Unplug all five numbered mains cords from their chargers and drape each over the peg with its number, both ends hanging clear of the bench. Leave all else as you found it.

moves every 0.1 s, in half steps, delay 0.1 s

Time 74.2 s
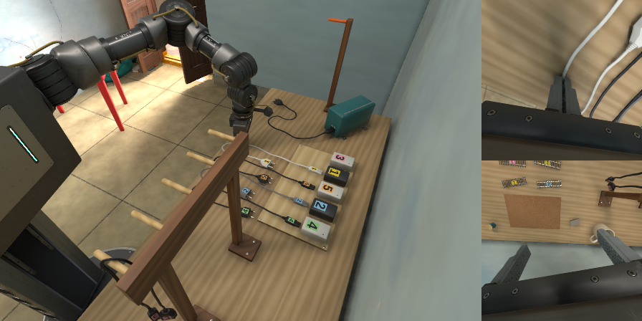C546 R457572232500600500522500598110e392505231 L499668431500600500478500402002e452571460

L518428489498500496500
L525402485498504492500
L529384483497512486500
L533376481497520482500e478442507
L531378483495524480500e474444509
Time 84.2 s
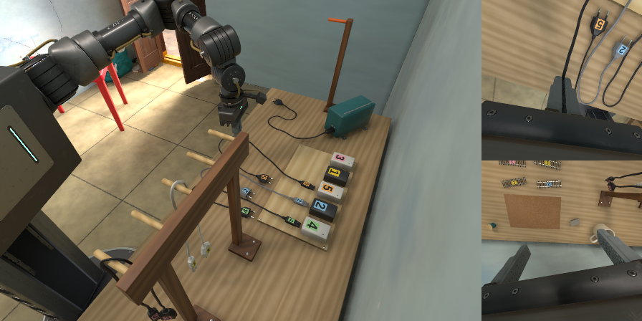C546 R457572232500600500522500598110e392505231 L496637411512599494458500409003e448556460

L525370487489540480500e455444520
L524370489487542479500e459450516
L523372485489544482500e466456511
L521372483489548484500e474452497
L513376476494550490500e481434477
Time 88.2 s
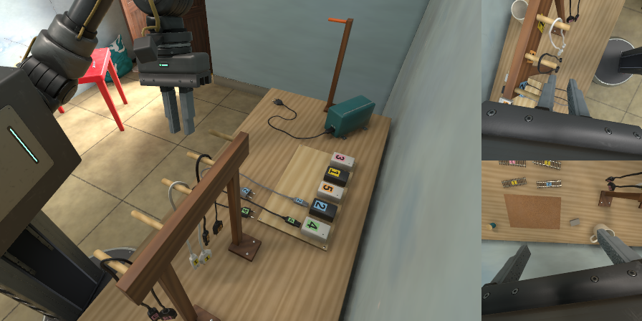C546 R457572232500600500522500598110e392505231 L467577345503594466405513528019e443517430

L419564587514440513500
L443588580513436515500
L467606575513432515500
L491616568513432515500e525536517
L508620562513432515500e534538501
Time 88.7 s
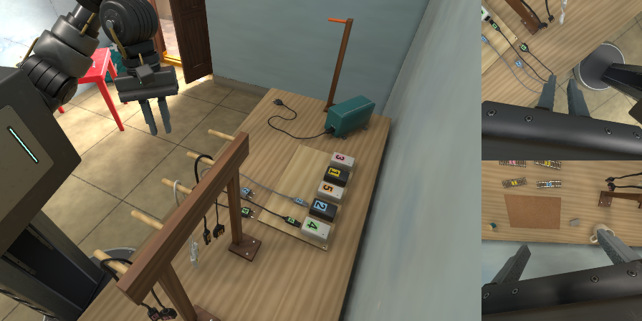C546 R457572232500600500522500598110e392505231 L455599365508597479403502474019e442523442

L518620555513434515500e544546492
L524624553514434513500e553558488
L530624551514438511500e555566488
L532626551512438510500e552574490
L532620549510446510500e544576496
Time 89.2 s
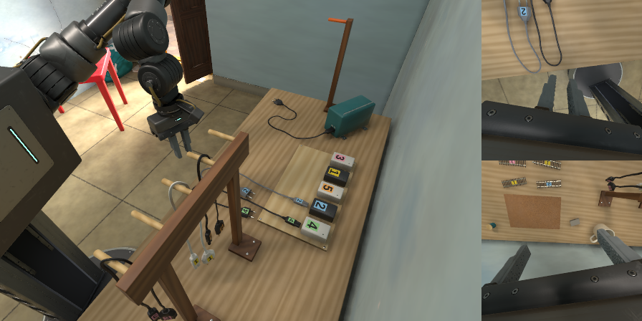C546 R457572232500600500522500598110e392505231 L461630378504600494432498427019e455538439

L528610545510454508500
L523590537508466506500
L517564525504478502500
L511536514502488500500
hold
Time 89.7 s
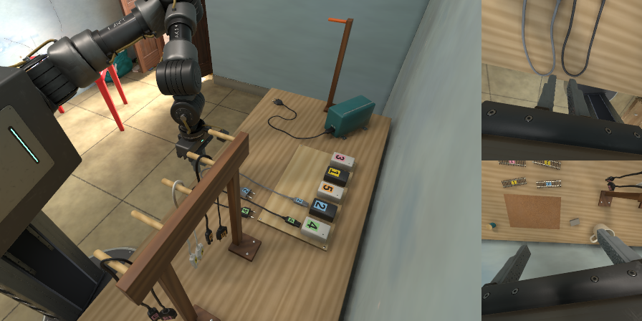C546 R457572232500600500522500598110e392505231 L466651386500600500455499411019e461553440

hold
hold
L500500500
hold
hold
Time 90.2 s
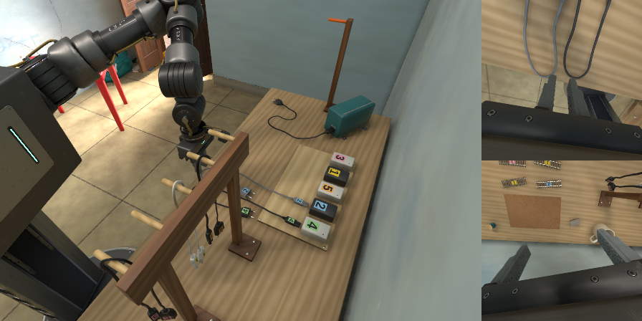C546 R457572232500600500522500598110e392505231 L466651387500600500455500411019e461553440

L506504506500498500500
L515510515500496500500
L533522529500488500500
L548532544500482500500
L556540552500478500500e493550536
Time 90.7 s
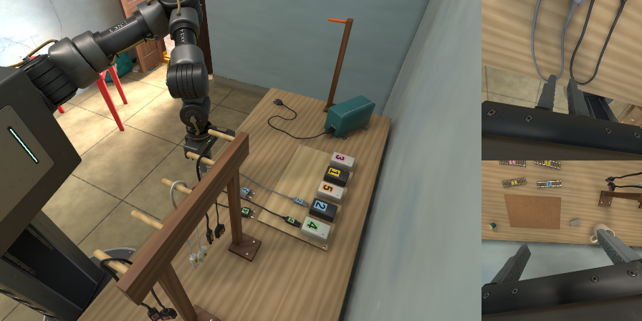C546 R457572232500600500522500598110e392505231 L472655392500600500461500408019e460557444

L556546554500478500500
L544548544500484498500
L533546529500492498500
L517540515
L508530506
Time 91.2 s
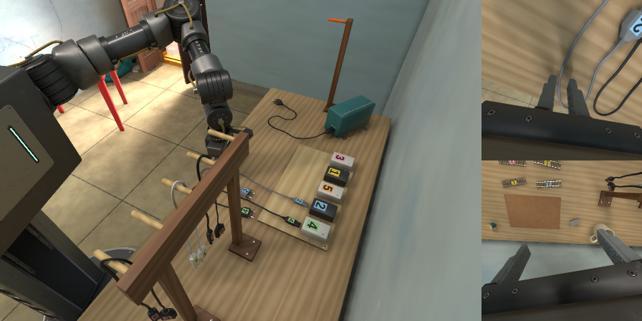C546 R457572232500600500522500598110e392505231 L482666401500600500472500404019e460567449

L502518502e502520500
L500508500500498500500
L500502500500498500480
hold
hold
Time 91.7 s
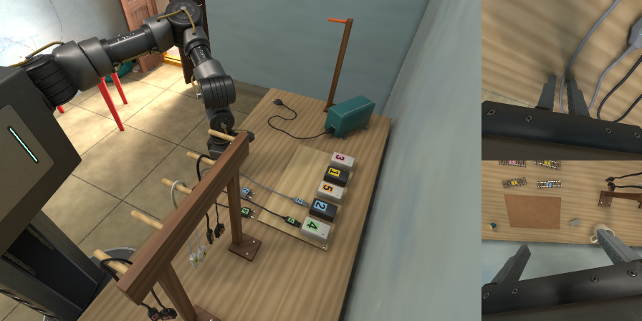C546 R457572232500600500522500598110e392505231 L482668401500600500473500404010e460569449

hold
hold
hold
L502484498
L504460496
L508426494498502496500
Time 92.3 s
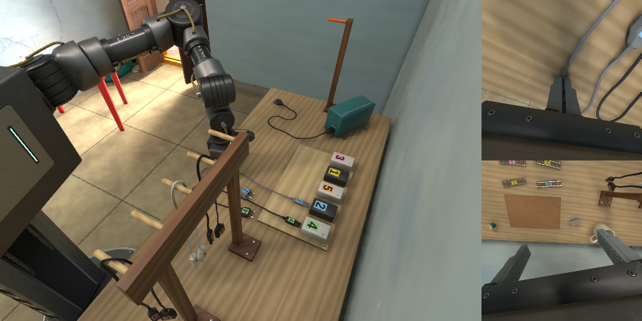C546 R457572232500600500522500598110e392505231 L483665401500600500473500404002e459567450

L510400494498506492500
L512380492497518486500
L514374491495530482500e461434526
L516370493491542480500e453438530
L516372493489548480500e446448538
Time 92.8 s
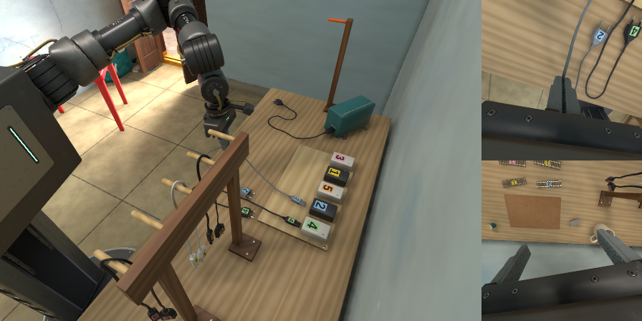C546 R457572232500600500522500598110e392505231 L486637399512599494455500411002e451553455

L514372493487552479500e444458540
L514374493487554481500e449464534
L514376491487556485500e451456522
L512380488488558488500e460454510
L509382484492558490500e470448493
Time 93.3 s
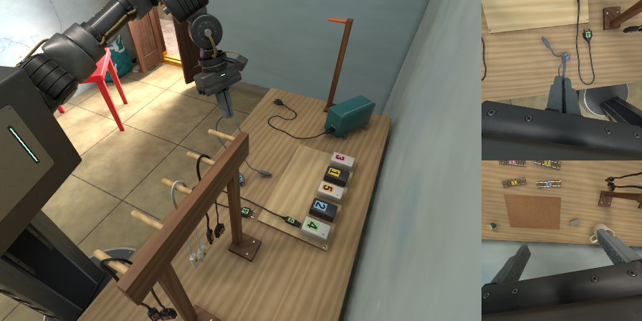C546 R457572232500600500522500598110e392505231 L490605397519595475419501441002e438542463

L503384480498558492500e477432475
L491386468502560492500e482424459
L478394453502560492500e486428453
L455424432502560490500
L435454415500558490500
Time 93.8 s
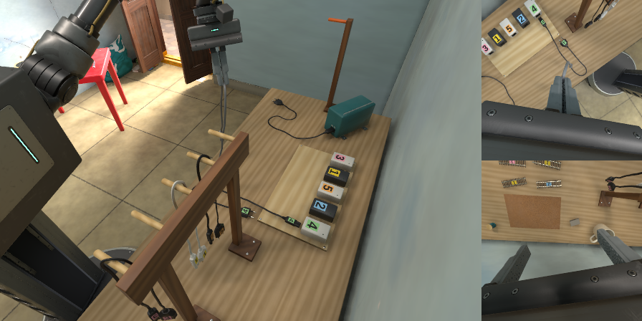C546 R457572232500600500522500598110e392505231 L486579387511594467401507488002e434526454

L424482403500558490500
L426496397498556492500
L448504390498554494500
L480504387496548494500
L530508401496540496500
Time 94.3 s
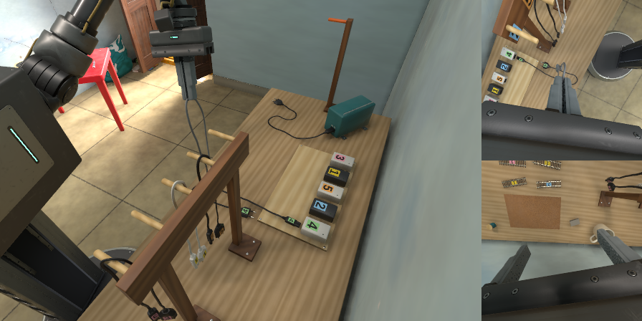C546 R457572232500600500522500598110e392505231 L471577362502593464407515534002e439521443

L571510425496530496500
L584514447496516498500
L574514463498506498500
L553512474
L535508481
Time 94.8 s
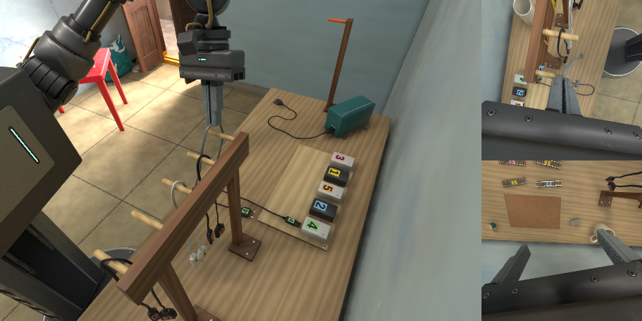C546 R457572232500600500522500598110e392505231 L488579348497593462414517548002e449521426

L518506491
hold
hold
hold
hold
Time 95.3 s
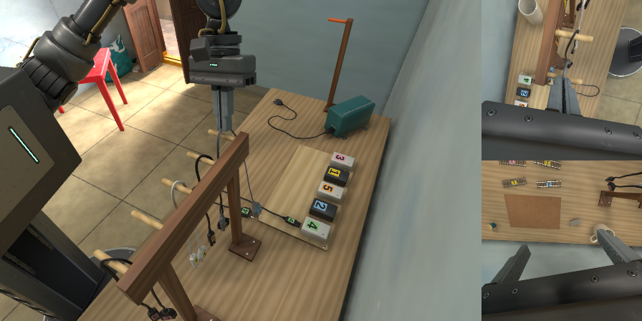C546 R457572232500600500522500598110e392505231 L490580347498593462414517547002e450521424

L500498500500500500511
hold
L500500500
hold
L498496502
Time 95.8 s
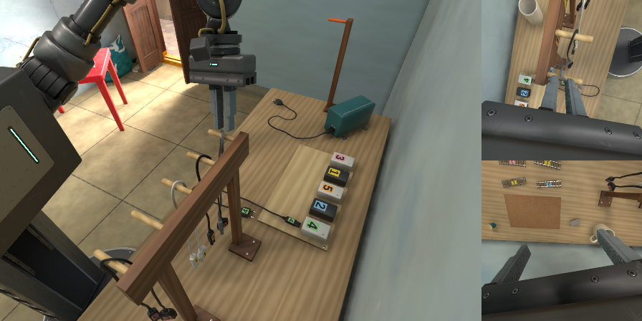C546 R457572232500600500522500598110e392505231 L490580347498593462414517547013e450521424

L496484508
L487474518500496500507
L457476532502486502500
L424488543506474504500
L400506552510462508500e459498572
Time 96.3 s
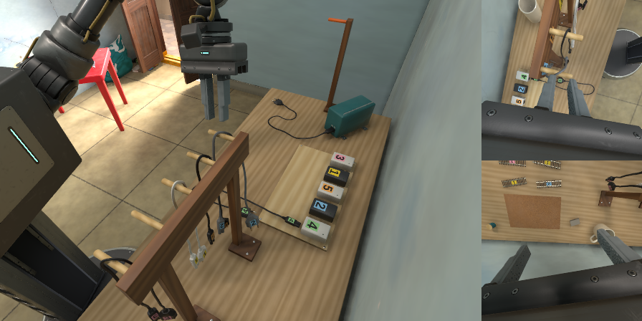C546 R457573232500600500522500598110e392505231 L483576352500593464409516539020e445520431

L392524556510452510500e461502571
L396548554512444512500e469512565
L406570550514440513500
L430594541514438513500
L453608532514438513500
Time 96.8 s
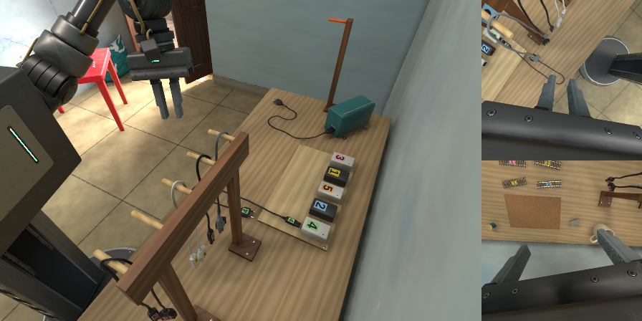C546 R457572232500600500522500598110e392505231 L459589365507596475400506494020e440523445

L473618521513438515500e539524478
L485622513513436515500e550524458
L496626508514436513500e562534444
L500628506514438513500e570548439
L506630504512440510500e573560437
